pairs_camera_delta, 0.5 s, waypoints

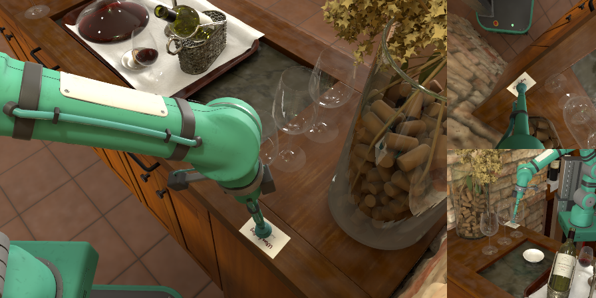R 76 154 705, 24 55 80, -21 -78 59, 0. Camera 680, -5 -60 -80

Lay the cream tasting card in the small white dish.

position x=+5 y=+15 z=+22 rotation rx=-0.1 ry=-0.7 rz=+0.5
